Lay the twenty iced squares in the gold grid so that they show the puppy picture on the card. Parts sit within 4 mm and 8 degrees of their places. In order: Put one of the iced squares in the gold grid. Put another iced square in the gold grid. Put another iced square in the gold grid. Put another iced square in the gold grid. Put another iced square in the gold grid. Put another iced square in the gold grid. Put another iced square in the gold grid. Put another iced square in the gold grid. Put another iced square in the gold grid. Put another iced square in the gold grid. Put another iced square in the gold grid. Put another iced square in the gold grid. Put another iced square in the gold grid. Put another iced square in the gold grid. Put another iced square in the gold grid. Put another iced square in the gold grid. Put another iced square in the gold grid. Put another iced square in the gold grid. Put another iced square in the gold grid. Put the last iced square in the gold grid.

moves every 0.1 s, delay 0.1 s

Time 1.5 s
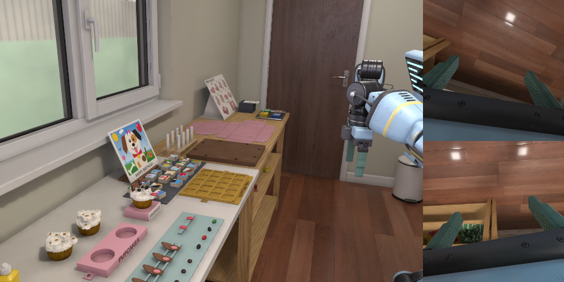C518 R648590589500600499487499401110e677573651 L605598496500600500487500401110e642572434

hold
R500498500 L500498500
R501494500e502494500 L501494500e495503501
R501488500e503487499 L501488500e492503502
R501483500e504482499 L500483500e493498503
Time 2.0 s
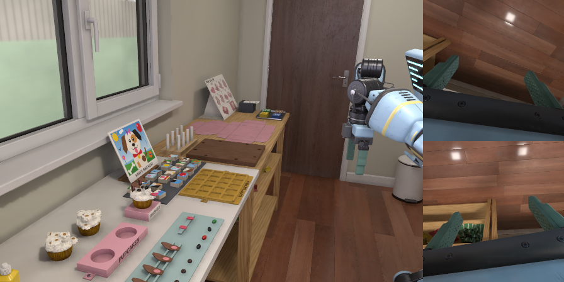C518 R649587589500600499487499401110e677570650 L606595496500600500487500401110e640572434

R500480500e503480498 L500479500e496491504
R500475500500500501500e503477497 L500475500500500501500e499484504
R500473500e503475496 L500472500e502479504
R500476499e503477497 L501476500e503478503
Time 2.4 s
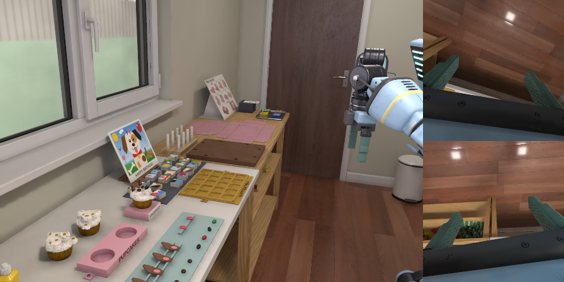C518 R649578589499600499487499401110e678563650 L606586496499600500487500401110e640568436

R500479500e503479498 L500479500e503479502
R500479500e503479498 L500480500e503479502
R500481500e503480499 L500481500e503480501
R500480500e503480499 L500480500e503480501
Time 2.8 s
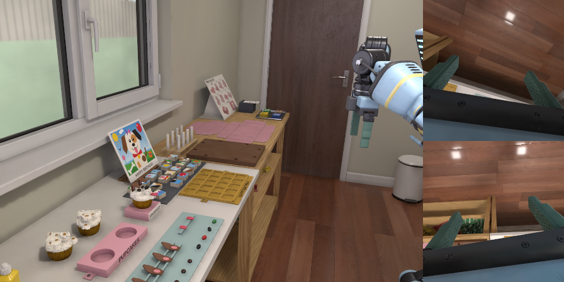C518 R649567589499600499487499401110e680551648 L606575496499600500487500401110e641557437

R500480500e503480499 L500480500e503480501
R500480500e503480498 L500479500e503479501
R500481500e503480499 L500480499e503480501
R500480500e503480499 L500480499e503480501
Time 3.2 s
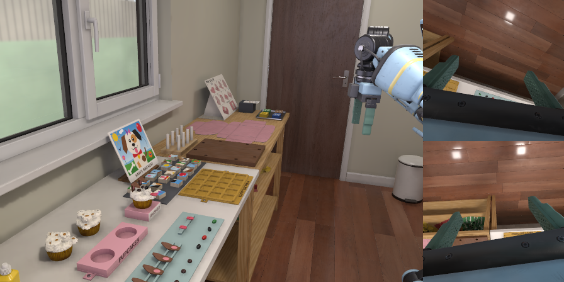C518 R649558589499600499487499401110e682542648 L606566496499600500487500401110e642548438

R500479500e502480498 L500479500e503480501
R501480500e502480499 L500480500e503480502
R501479500e503479499 L500479500e503479501
R500478500e503477498 L500478500e504478502
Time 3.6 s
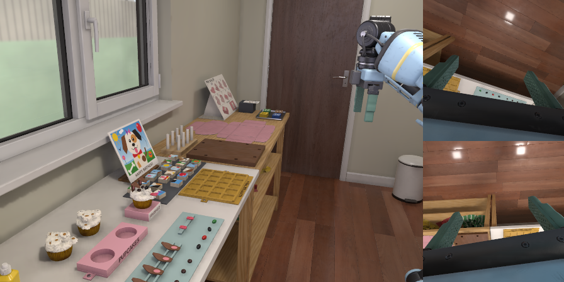C518 R649549589499600499487499401110e683533647 L606557496499600500487500401110e644538438

R500479500e503478498 L500479501e504479502
R500481500e503479498 L500481501e503480502
R499483500e504480499 L499484500e504481501
R498488500e504483499 L499489500e504484500
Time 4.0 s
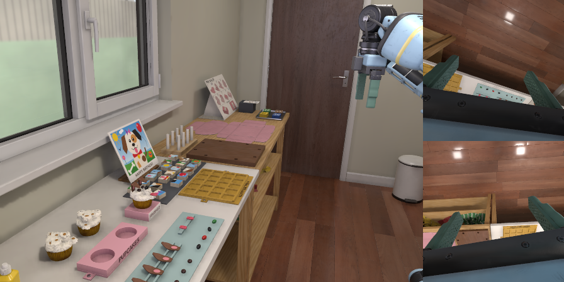C518 R649540589499600499487499401110e684524647 L606548496499600500487500401110e645529439

R498495500500500499500e502491500 L499496500500500499500e502492501
R498500501 L498501500
hold
R500499500
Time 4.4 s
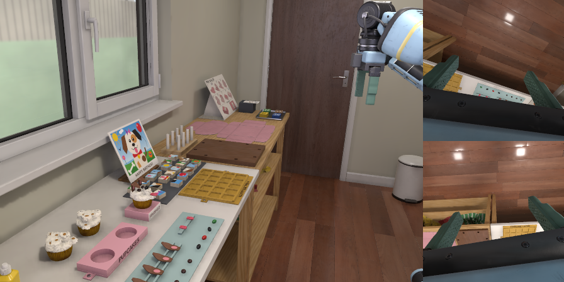C518 R648540589500600499487499401110e685521647 L605548496500600500486500401110e646527440

hold
hold
B501500500
B505501501
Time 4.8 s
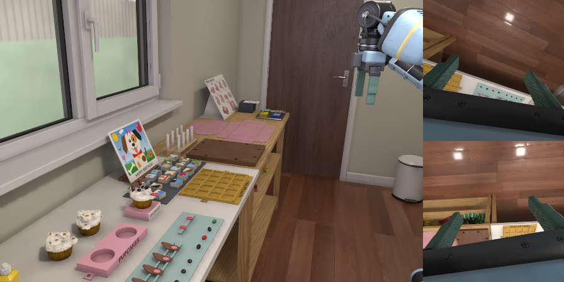C518 R648540589500600499487499401110e684522647 L605547496500600500487500401110e646527440

B511503502
B519505502
B527507503
B534509504
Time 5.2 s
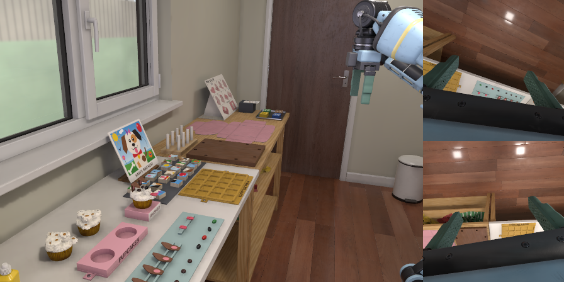C518 R641539588500600499488499401110e676521645 L598547494500600500487500401110e638527438

B540511505
B546512506
B551513507
B556515508
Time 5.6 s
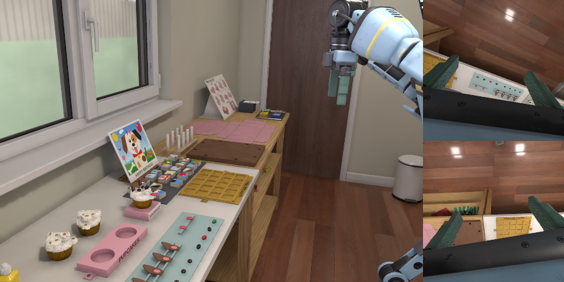C518 R619539584500600499490499401110e654521642 L579547489500600500489500401110e620527434

B559516508
B564517508
B566517508
B568518509
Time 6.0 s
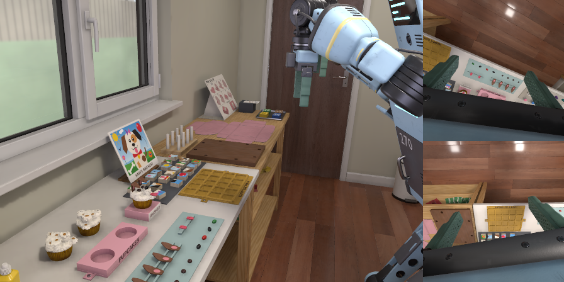C518 R590539577500600499492499400110e623521636 L551547482500600500491500400110e594527427

B568518509
B569518509
B569518509
B567518509
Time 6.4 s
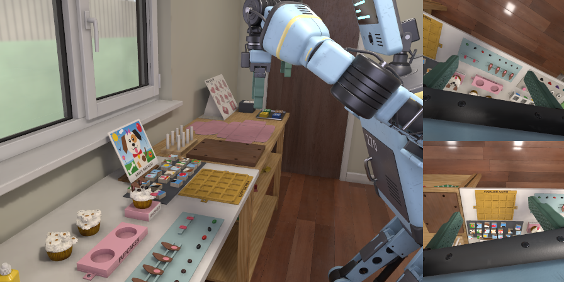C518 R562539570500600499495499400110e597521631 L525547474500600500494500400110e573527421

B566518509
B562517508
B558515507
B554514507
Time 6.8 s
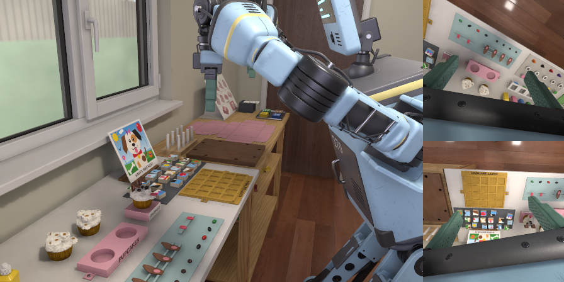C518 R531540562500600499497499400110e565521623 L497548464500600500496500400110e547527413

B550513507
B544512506
B538510505
B532508504
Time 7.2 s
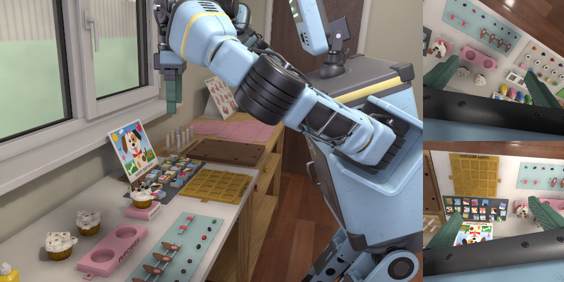C518 R507540554500600499499499400110e536521615 L475548456500600500499500400110e523527405

B525506503
B517505502
B510503501
hold
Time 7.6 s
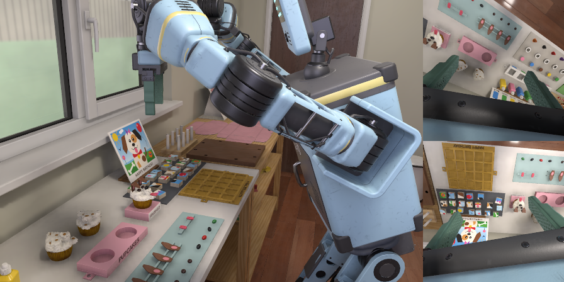C518 R498540552500600499500499400110e527521613 L467548453500600500499500400110e515527403

hold
hold
hold
hold
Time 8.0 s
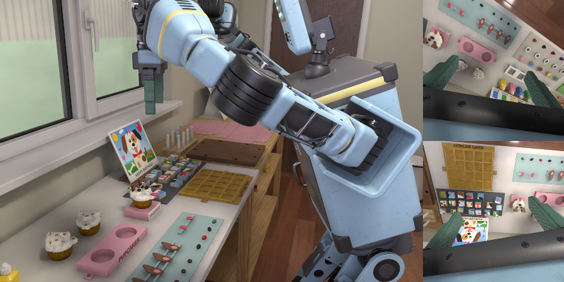C518 R499539552500600499500499400110e527521613 L468547454500600500499500400110e515527403

hold
hold
hold
hold
R498502500
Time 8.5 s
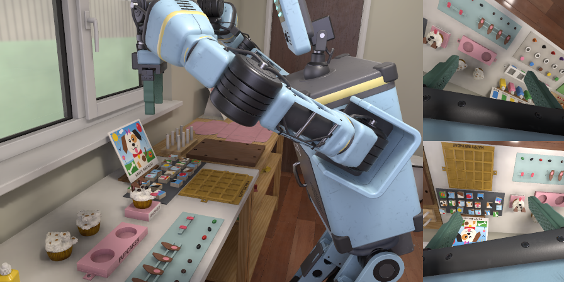C518 R499539552500600499500499400110e527521613 L468547454500600500499500400110e515527403

R495505501499500500500
R492509503498501500500
R488513505497501500500e495514505
R484518506497501500500e493519506
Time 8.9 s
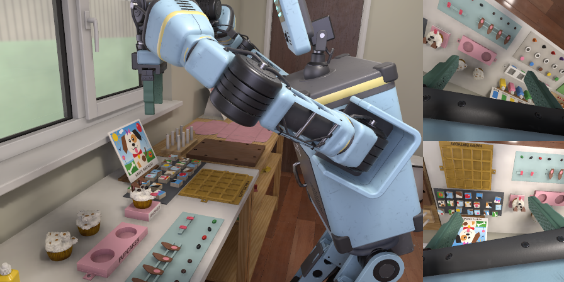C518 R495543553500600497499497400110e526525614 L468547453500600500499500400110e515527403

R481523507496501499500e493522507
R479528509496502499500e494526509
R477533511496503500500e495528510
R476537513496503500500e497531511 Le500500500
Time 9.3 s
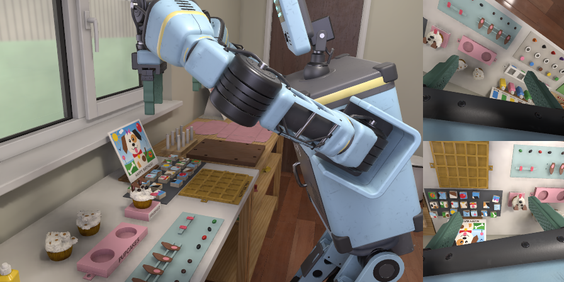C518 R486555556501600491496491401110e523536618 L468547453500600500499500400110e515527403

R476540516496503500500e498534511
R477546518497504500500e500538512
R479547520498504501500e504534512
R482550522498505501500e506536512
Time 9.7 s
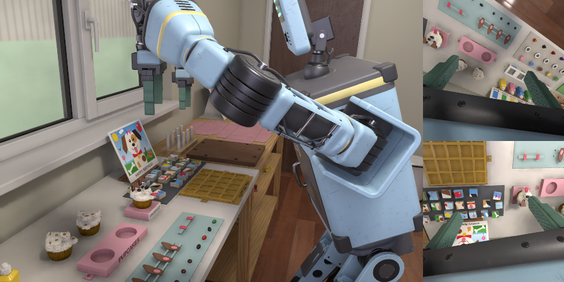C518 R476574564501599486490486401110e523551623 L468547454500600500499500400110e515527403

R485553525499505500500e509536512
R488555527501504500500e511534511
R491553529502504501500e514531511
R495553529503504500500e516531511
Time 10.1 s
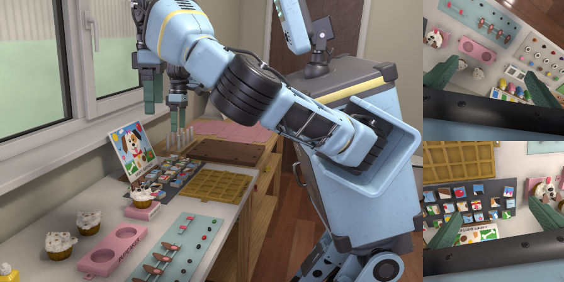C518 R470598575499599486484486402110e528566628 L468547454500600500499500400110e515527403

R499550529503504500500e516527510
R502547529504504500500e517523509
R504542528505503500500e517520508
R506538526505502500500e516517507
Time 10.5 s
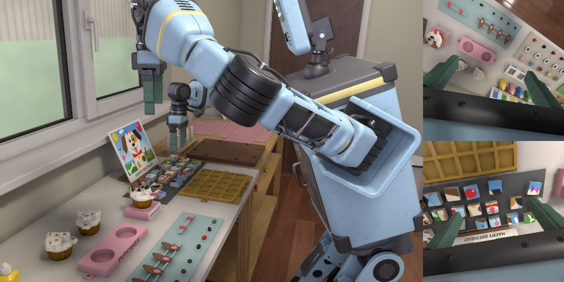C518 R470618588499600492478492403110e535577632 L468547454500600500499500400110e515527403

R507534524504501499500e515514506
R508528521504501499500e513511505
R507523518504501500500e511509504
R506518513503500500500
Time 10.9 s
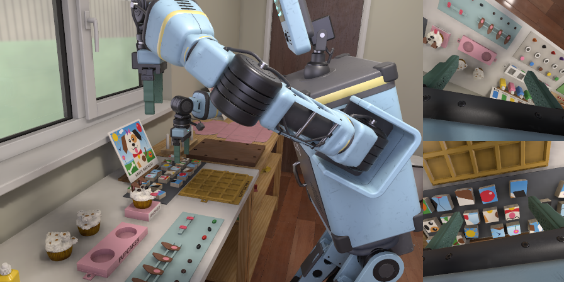C518 R472631597500600498476498403110e540582634 L468547454500600500499500400110e515527403

R504511509502500500500
R502506505
hold
hold
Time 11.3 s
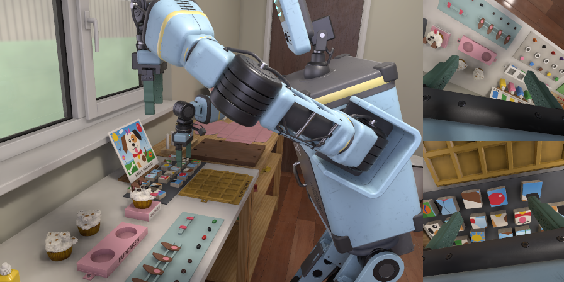C518 R473635600500600500476500403110e542583635 L468547454500600500499500400110e515527403

R498518496500501500460
R495533493500501500460
R496525495500500500460
R498508498500500500460
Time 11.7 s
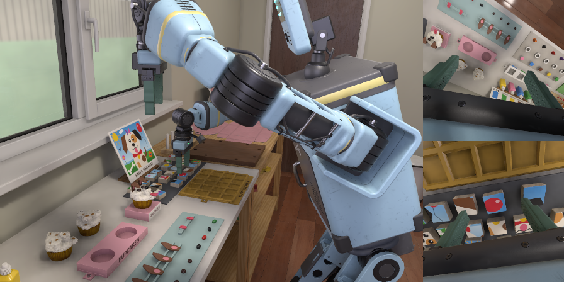C518 R472644598500600500476500403073e541587633 L468547454500600500499500400110e515527403

R500500500500500500473
hold
hold
hold
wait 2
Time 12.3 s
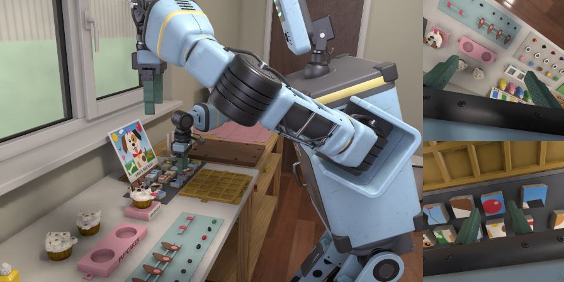C518 R472644598500600500476500403046e540587633 L468547454500600500499500400110e515527403

R500510500
R500519500500500500497
R500516500
R500507500500500500497
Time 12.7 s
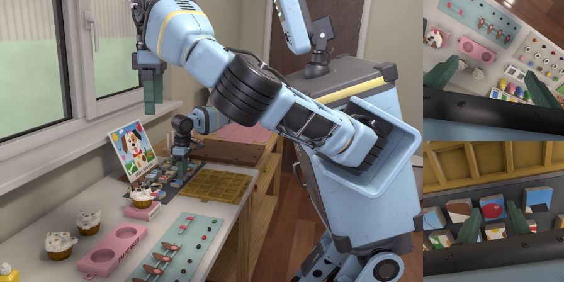C518 R472649598500600500476500403043e541589632 L468547454500600500499500400110e515527403

R500502500
R500501500500500500497
hold
R500500500500500500497
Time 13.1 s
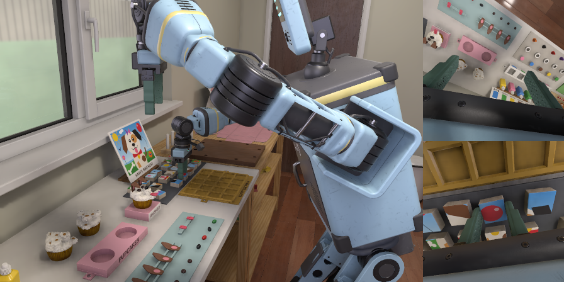C518 R472650598500600500476500403038e541589632 L468547454500600500499500400110e515527403

hold
R500498500
R500489500
R500480501500502500500
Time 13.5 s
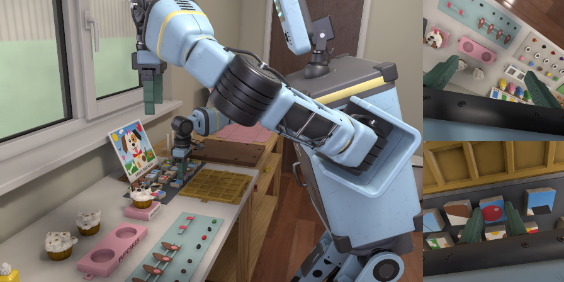C518 R472648598500600500476500403036e541588632 L468547454500600500499500400110e515527403

R504481503500509500500
R510487506500519500500
R517493511500530500500
R521498514500538500500
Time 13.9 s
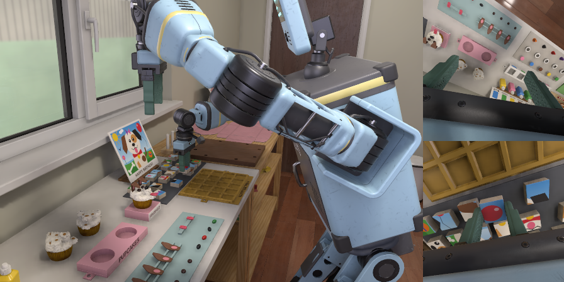C518 R476642601500600500450500413036e545586636 L468547453500600500499500400110e515527403

R523500515500542500500
R523500515500544500500
R523500516500544500500e524487513
R523500516500544500500e524485512
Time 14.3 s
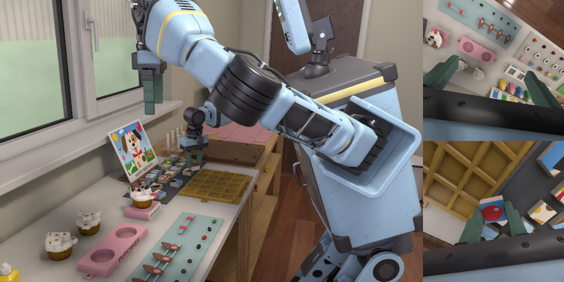C518 R486642608500600500408500460036e555582641 L468547454500600500499500400110e515527403

R524501515500544500500e524486510
R522502514500541500500e523486509
R518504512500534500500
R513503508500525500500
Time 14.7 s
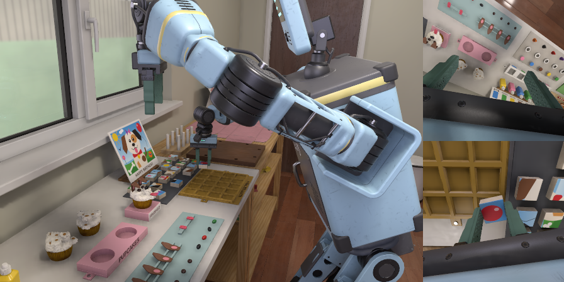C518 R495643614500600500402500519036e564576646 L468548454500600500499500400110e515528403

R507501504500513500500
R502501502500504500500
hold
R500500500
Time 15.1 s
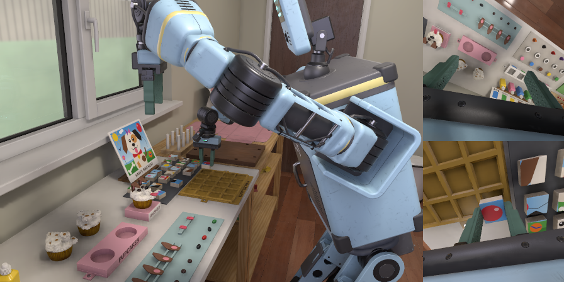C518 R497643615500600500405500530036e566575646 L468547454500600500499500400110e515527403

R500501499
R499508499
R499515499
R500516500
R500511500
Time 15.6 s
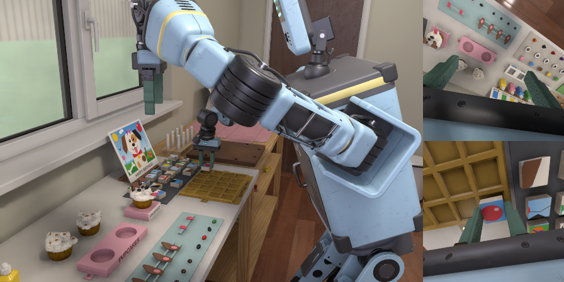C518 R496647615500600500405500530036e565577646 L468547454500600500499500400110e515527403

R500506500
R500503500500500500510
hold
hold
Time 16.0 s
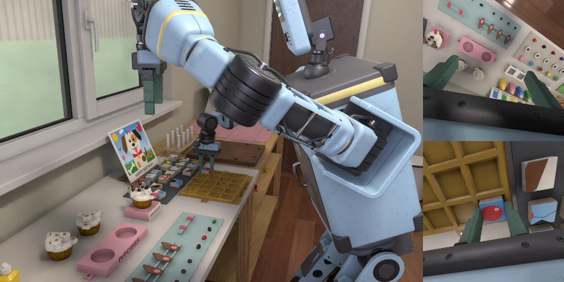C518 R496650615500600500405500530046e565578645 L468547454500600500499500400110e515527403

hold
R500498500
R500490500
R498482502500499500500
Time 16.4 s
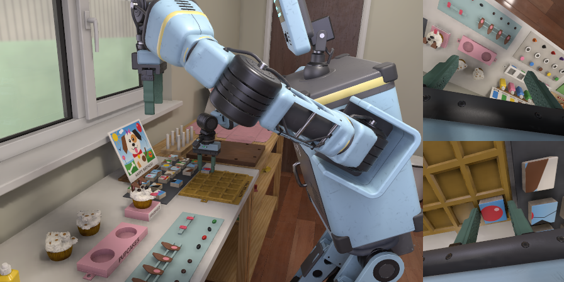C518 R496649615500600500405500530046e565577646 L468547454500600500499500400110e515527403

R492482508501491500500
R484487516501482500500
R475494526501472499500
R468498533501463499500
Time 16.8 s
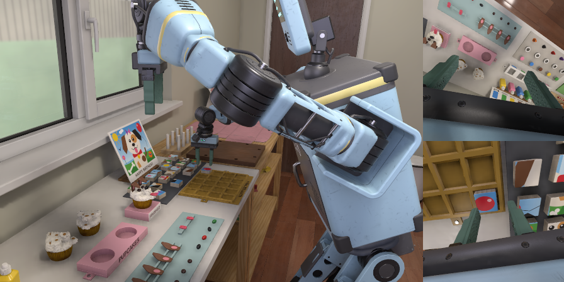C518 R491643620500600501401500512046e562577645 L468547453500600500499500400110e515527403

R465500536502460500500
R465500537502459501500
R466500536502460501500
R466500535502460500500e471505487
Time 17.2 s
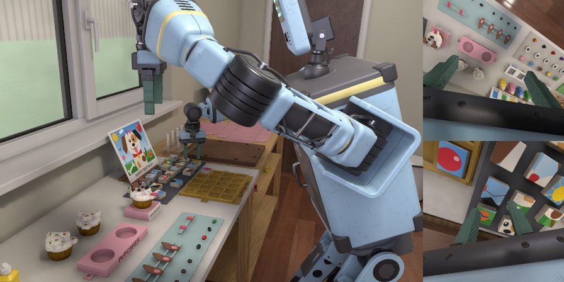C518 R476642635498600502411500454046e552582640 L468547454500600500499500400110e515527403

R467501534502462500500e469503485
R468502532501464501500e468502483
R472503529501467501500e468500482
R476502525501472501500
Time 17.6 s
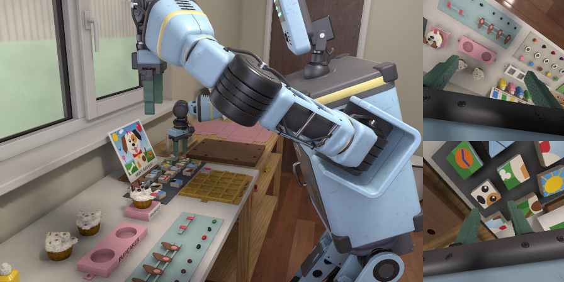C518 R462643649496600501448499414046e538583633 L468547454500600500499500400110e515527403

R483501518501480501500
R492501508
R498501502501498501500
R500500501
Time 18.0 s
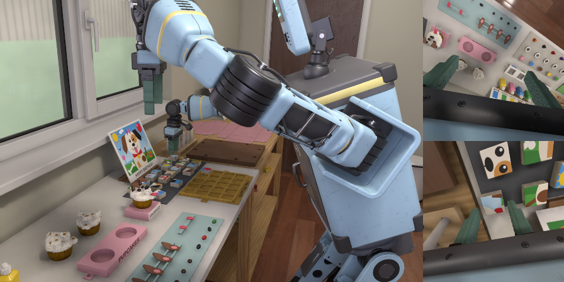C518 R456644654495600501470499405046e531582628 L468547453500600500499500400110e515527403

hold
hold
R499511500
R499520500501500500497
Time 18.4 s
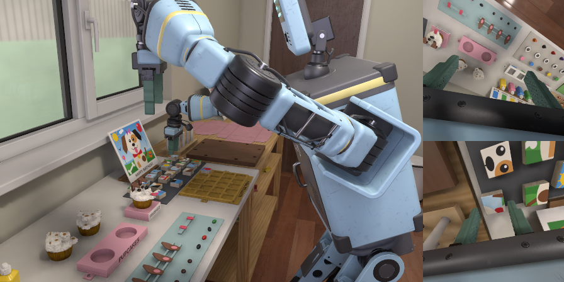C518 R456644655494600501470500405046e531583628 L468547454500600500499500400110e515527403

R499517499
R499508500500500500497
hold
R500500500500500500497
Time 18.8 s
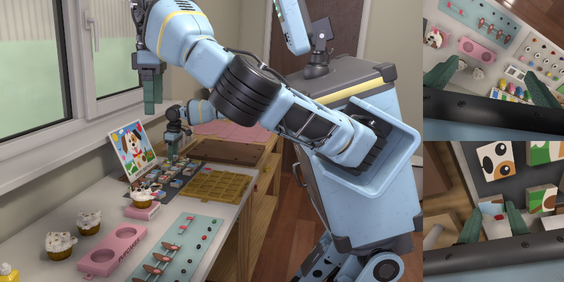C518 R456650655494600502470500405040e530585626 L468547454500600500499500400110e515527403

hold
R500500500500500500497
hold
R500498500
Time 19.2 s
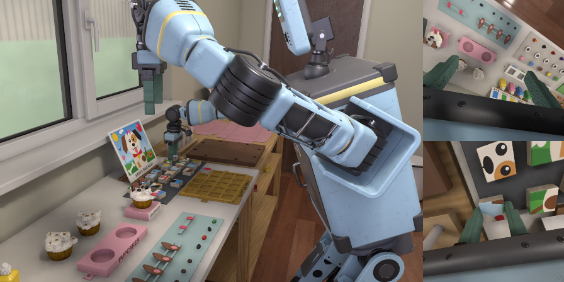C518 R456650655494600502470500405037e530585626 L468547454500600500499500400110e515527403

R500489500
R501480499500499500500
R508481492500494500500
R517487483500488500500
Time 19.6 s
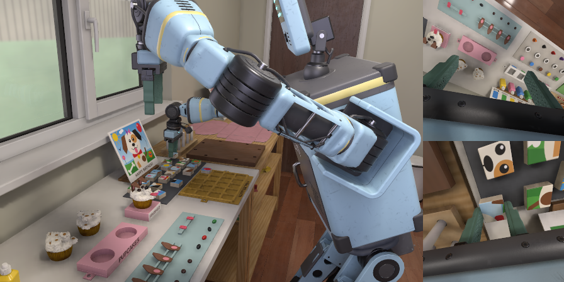C518 R456644654494600502472500404036e534583630 L468547454500600500499500400110e515527403

R526494475500482500500
R531498469499477500500
R535500464499473499500
R538500460499471499500e537486518
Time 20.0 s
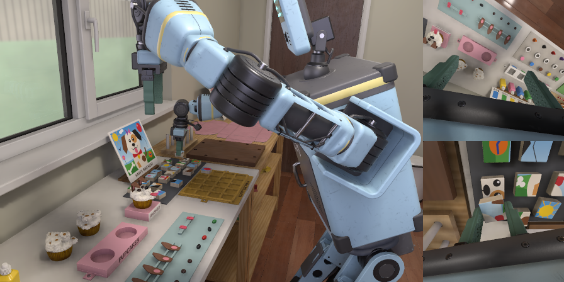C518 R468642643494600501501501400036e550581640 L468547454500600500499500400110e515527403

R540501458499470499500
R542501458499469499500
R541501459498469500500
R540500459498470500500
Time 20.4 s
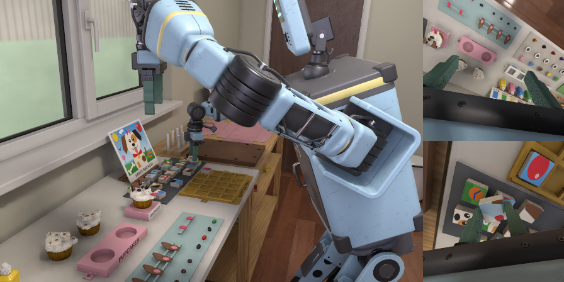C518 R486642626494600498544501410036e564574646 L468547454500600500499500400110e515527403

R540500459499470499500
R540500459499470499500
R539501459499470500500
R539502460499470500500
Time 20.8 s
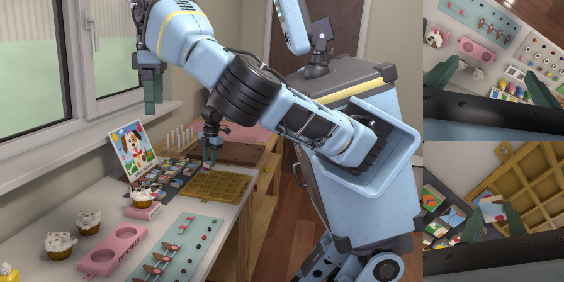C518 R503642609496600496579501438036e572569648 L468547454500600500499500400110e515527403

R532502467499475499500
R524503475500482499500
R514502485500489500500
R505501494
